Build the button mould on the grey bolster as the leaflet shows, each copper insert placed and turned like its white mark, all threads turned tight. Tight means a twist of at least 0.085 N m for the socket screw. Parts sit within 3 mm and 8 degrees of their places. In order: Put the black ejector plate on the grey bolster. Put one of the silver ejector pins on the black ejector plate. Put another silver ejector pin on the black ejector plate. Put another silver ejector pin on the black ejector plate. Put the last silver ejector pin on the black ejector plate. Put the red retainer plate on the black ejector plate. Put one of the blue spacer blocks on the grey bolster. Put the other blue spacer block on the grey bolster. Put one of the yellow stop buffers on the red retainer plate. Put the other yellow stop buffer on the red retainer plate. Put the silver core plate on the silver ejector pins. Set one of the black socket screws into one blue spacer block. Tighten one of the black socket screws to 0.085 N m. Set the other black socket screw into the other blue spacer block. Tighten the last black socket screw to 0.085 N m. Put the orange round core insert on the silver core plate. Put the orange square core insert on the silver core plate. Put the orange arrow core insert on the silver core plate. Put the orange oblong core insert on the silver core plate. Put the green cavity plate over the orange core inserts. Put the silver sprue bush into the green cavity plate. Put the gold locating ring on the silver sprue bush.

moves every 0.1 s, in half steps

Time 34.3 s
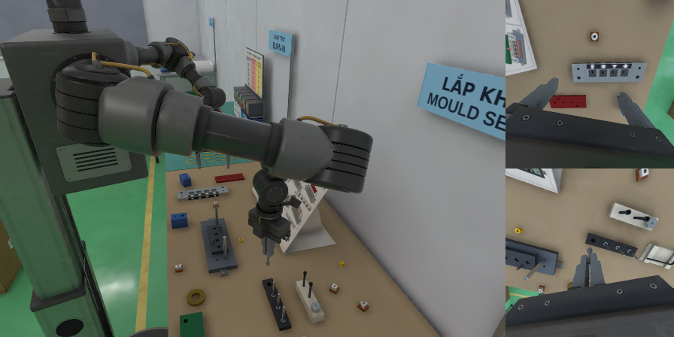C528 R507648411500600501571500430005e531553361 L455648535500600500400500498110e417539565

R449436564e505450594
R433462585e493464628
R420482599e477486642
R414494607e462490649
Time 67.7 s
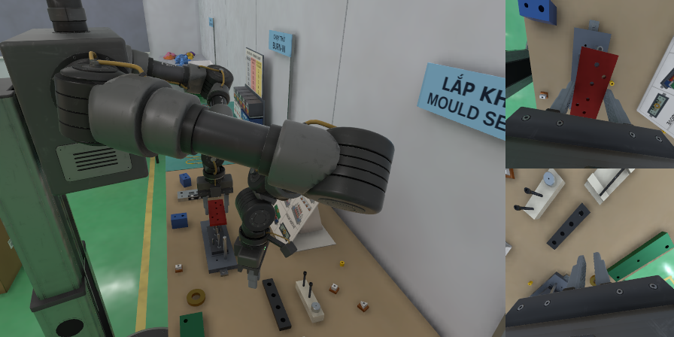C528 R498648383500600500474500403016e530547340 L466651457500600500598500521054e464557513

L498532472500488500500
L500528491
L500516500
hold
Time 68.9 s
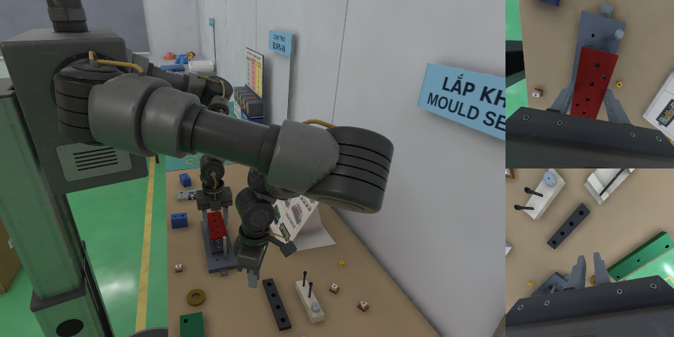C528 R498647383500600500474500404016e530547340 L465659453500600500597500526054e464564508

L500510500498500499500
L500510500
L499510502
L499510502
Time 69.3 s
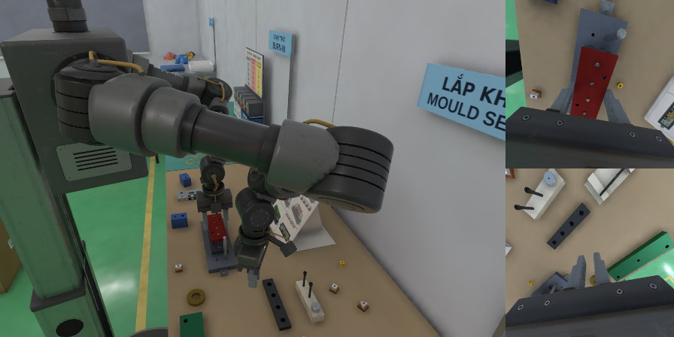C528 R498647383500600500474500404016e530547340 L466662454500600499597500526054e463566509

L498510499
L498510499
L500510500
L500510500
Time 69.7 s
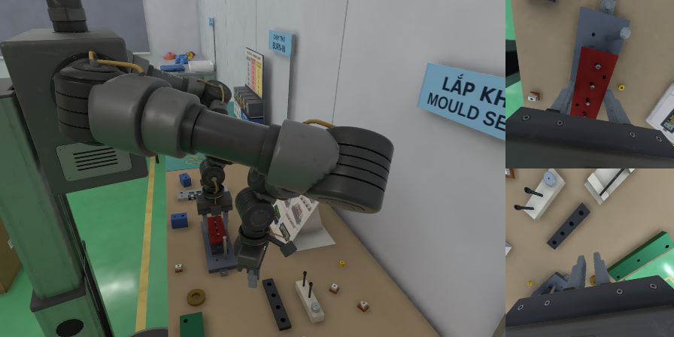C528 R498647383500600500474500404016e530547340 L466664453500600500597500526054e462567508

L500510500
L501510498
L500510500
L498510499
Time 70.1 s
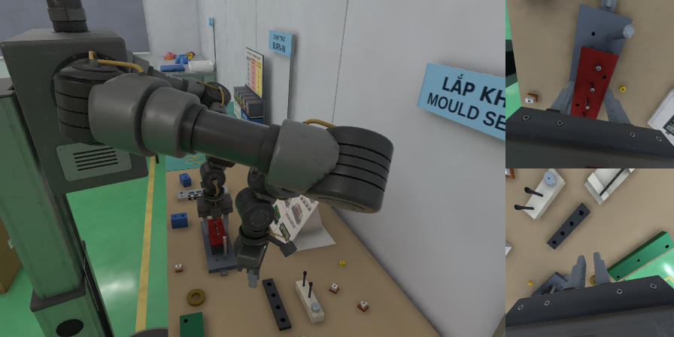C528 R498647383500600500474500404016e530547340 L466666453500600499597500526054e462569508

L498510499
L500510500
L500510500
L500510500
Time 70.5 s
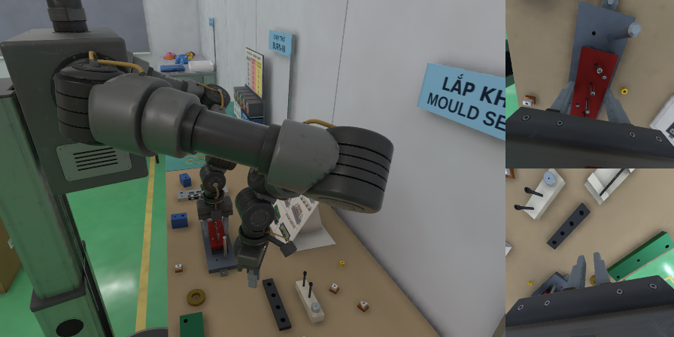C528 R498647383500600500474500404016e530547340 L466669453500600499597500526054e461571508

L500510500
L500510500
L500510500
L500510500
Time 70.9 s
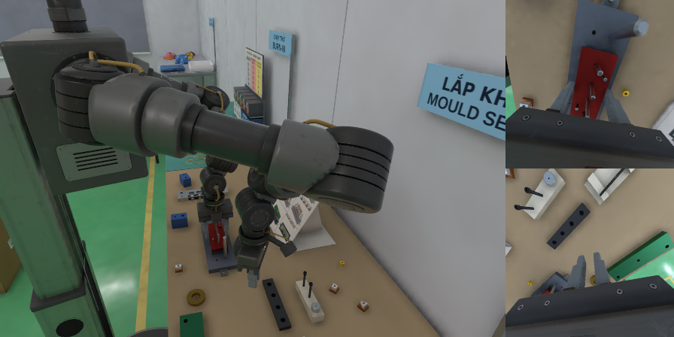C528 R498647383500600500474500404016e530547340 L466671453500600499597500526054e460572507

L500508500
hold
hold
L500500500500500500510
hold
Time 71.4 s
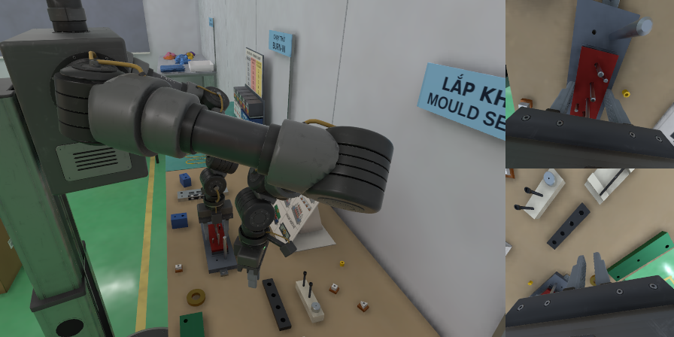C528 R498647383500600500474500404016e530547340 L466672453500600499597500526054e460573507

hold
hold
L498492499
L498478499e509482500
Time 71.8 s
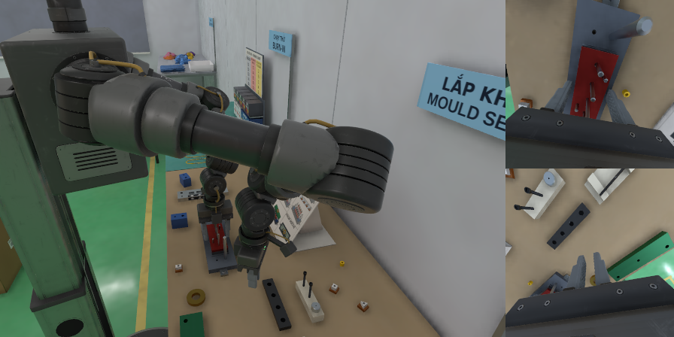C528 R498647383500600500474500404016e530547340 L465671453500600499597500526064e460573507

L500454500e516466503
L500430500e522450506
L497418505500502500500
L493424514500506500500
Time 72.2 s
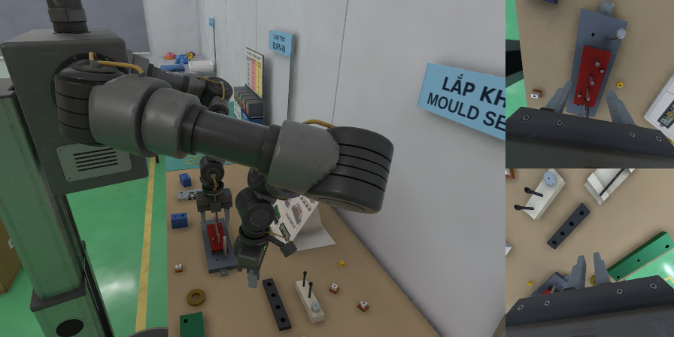C528 R498647383500600500474500404016e530547340 L465659453501600499597500525064e464563509

L486444533502512501500
L474468558502520501500
L461488583499528502510
L451498603499536502500
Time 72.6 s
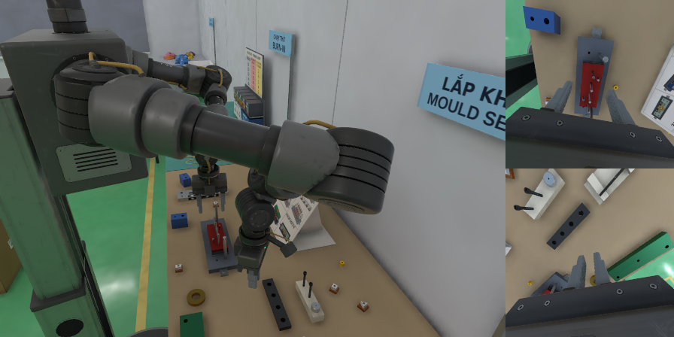C528 R498648383500600500474500404016e530547340 L460650464500600500599500512066e461557520

L447500617500540500500
L445500620500542500500e423480611
L447500617500542500500e413476609
L445500616500542500500e400476604
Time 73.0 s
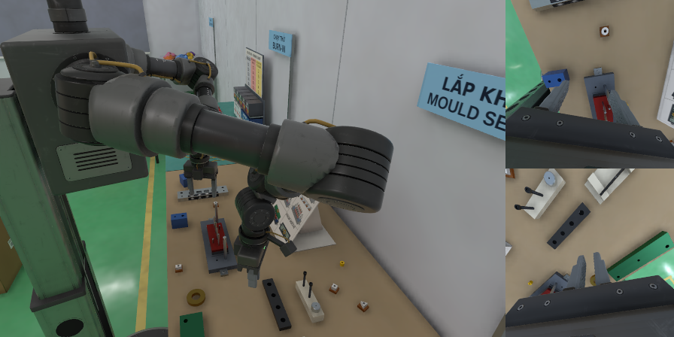C528 R498647383500600500474500403016e530547340 L449651489500600500598500482074e445553543

L445500616500542500500
L446500618502542501500
L444500619502542501500
L444500618500542500500
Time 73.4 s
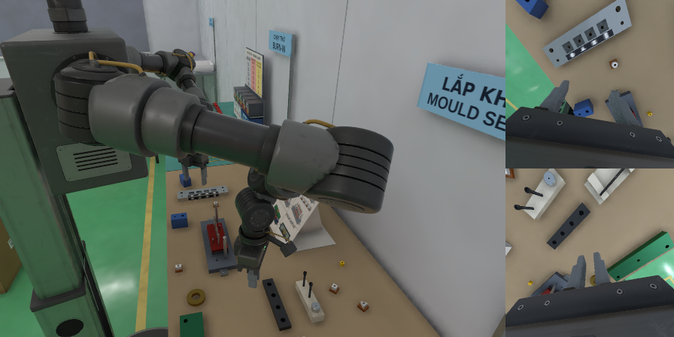C528 R498647383500600500474500404016e530547340 L438651513500600500589500454074e420548562

L445500616500544500500e350484555
L447500617500544500500
L444500618500542500500
R500500500 L449500613500540500500
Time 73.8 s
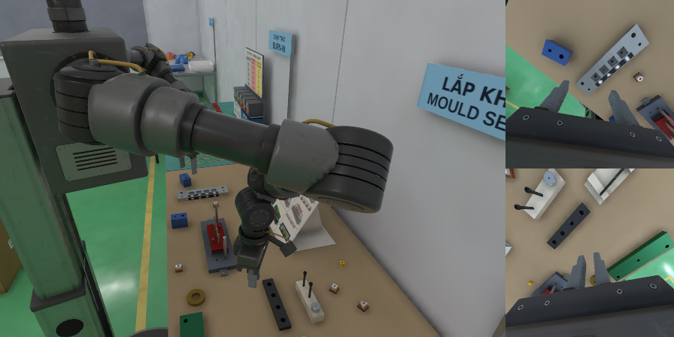C528 R498647383500600500474500403016e530547340 L426651538500600499570500429074e390544571

L454510598500536500500
L464526578501530498500
L474544557503522499500
L486560533502512501500
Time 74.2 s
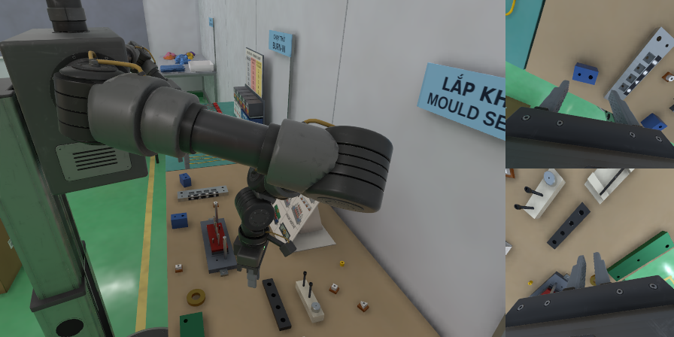C528 R498647383500600500474500404016e530547340 L418656555500600500553500416074e376543571

L495560515
L498544504500502500500
L500524500
hold
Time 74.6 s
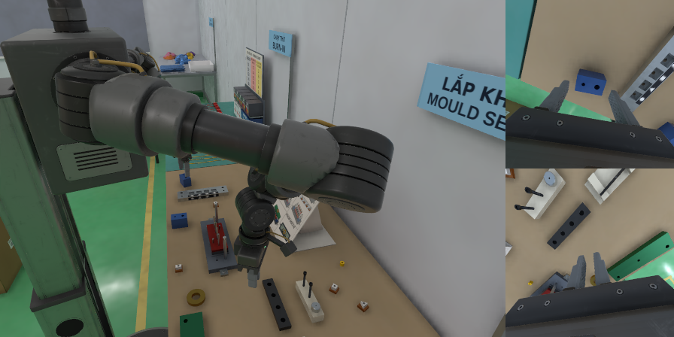C528 R498647383500600500474500404016e530547340 L417665557500600499551500414074e379548571

hold
hold
hold
L501510498
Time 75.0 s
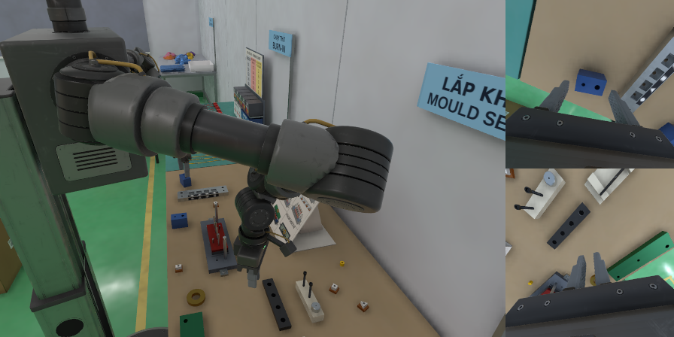C528 R498647383500600500474500404016e530547340 L417666557500600500551500414074e379548571

L499520497
L499534497
L501540498
L501534498
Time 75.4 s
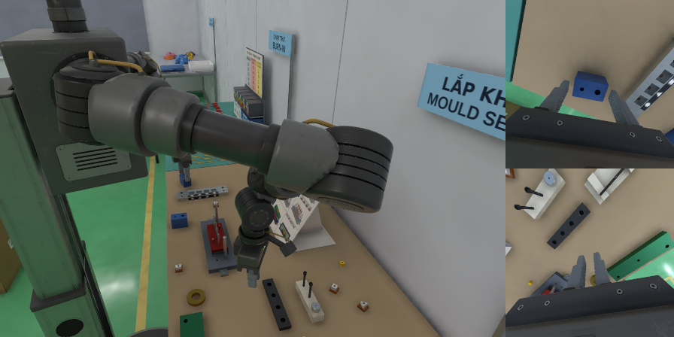C528 R498647383500600500474500404016e530547340 L417672556500600500551500414074e382552570

L500520500
L500510500
hold
hold
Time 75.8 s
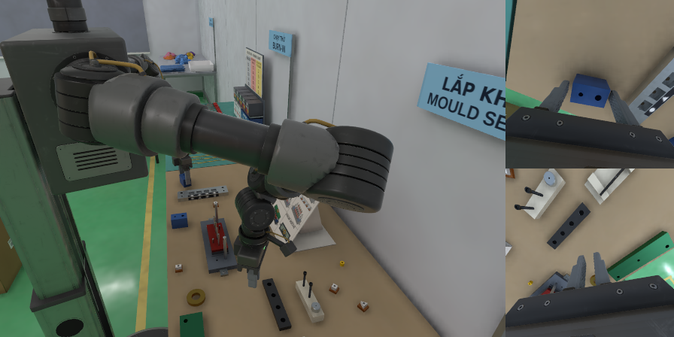C528 R498647383500600500474500404016e530547340 L417675556500600500551500414074e383554569

L500498500501498498471
hold
L500500500500500500500
hold
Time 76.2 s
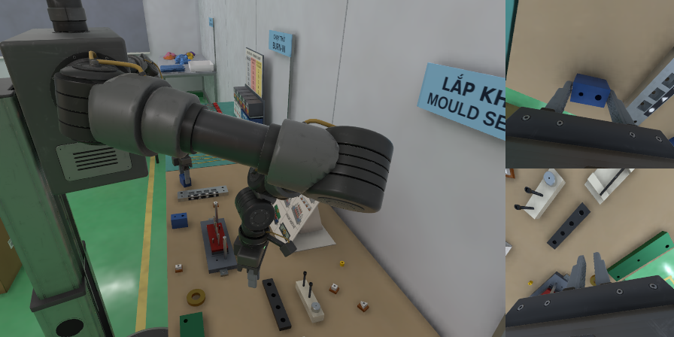C528 R498647383500600500474500404016e530547340 L417675556500600500552500415058e383554569

hold
hold
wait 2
L500484500
L500462500
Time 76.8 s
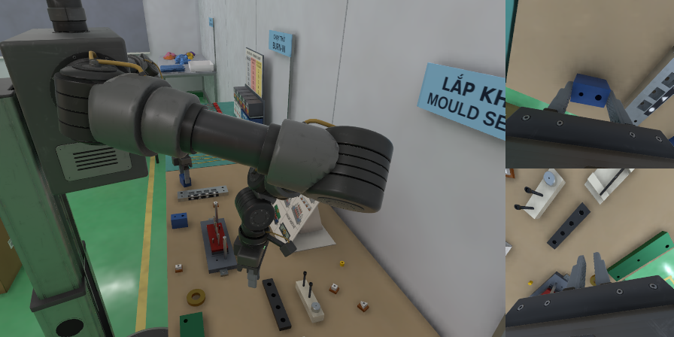C528 R498647383500600500474500404016e530547340 L417674556500600500552500414058e382554570

L501428498
L503400495
L507392481500494500500
L513400464500490500500
